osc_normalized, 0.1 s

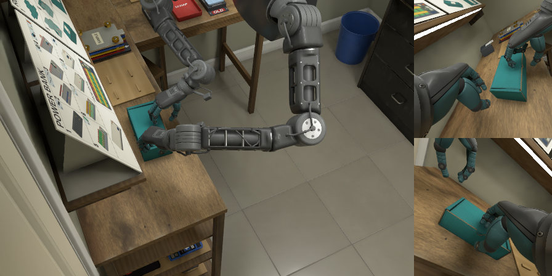R 464 134 867, 27 -2 -96, 96 -5 27, 45, tips 15 17 124, 24 78 125, 6 75 126, -10 40 66. L 547 278 921, 12 -17 -98, -52 83 -21, 25, tips 15 -27 124, 21 -67 126, 4 -67 125, -13 -67 121. Base. Camera 773 1122 2110, -26 -54 -80, -90 43 0

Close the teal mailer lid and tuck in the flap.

[0.021, -0.094, 0.076, -0.002, -0.052, 0.002, 0.07, 0.006, 0.010, 0.000, 0.000, -0.010, -0.006, -0.006, 0.013, -0.003, 0.000, 0.000, 0.000, -0.008, -0.062, -0.005, 0.001, -0.001, -0.014, 0.47, 0.000, 0.000, 0.000, 0.000, 0.000, 0.000, 0.000, 0.000, 0.000, 0.000, 0.000, 0.000, 0.000, 0.000, 0.000]
